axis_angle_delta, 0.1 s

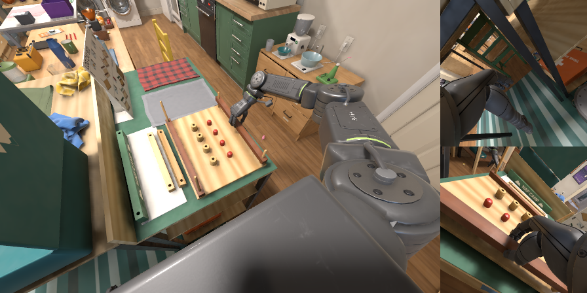R 515 -338 889, -4 4 -100, 2 100 4, 20, tips 13 23 104, 20 55 106, 7 56 105, -9 36 47, -18 35 43. L 141 320 716, 0 0 -100, -100 0 0, 81, tips 13 10 103, 18 -89 104, 3 -90 105, -11 -90 102, -24 -88 86. Base. Camera 115 -34 1431, 50 -26 -83, -47 -88 0

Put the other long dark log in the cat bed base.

right position: -0.1 -0.1 -0.5; gripper: 0.5; thumb: 0.6 3.4 -1.7; index: -0.3 -1.8 -0.6; middle: -0.3 -1.8 -0.9; ring: 0.0 0.0 0.0; little: 0.0 0.0 0.0
left position: 0.0 0.0 0.0; rotation: -0.42 -0.90 -0.04 0.1
base: 0.0 0.0 0.0
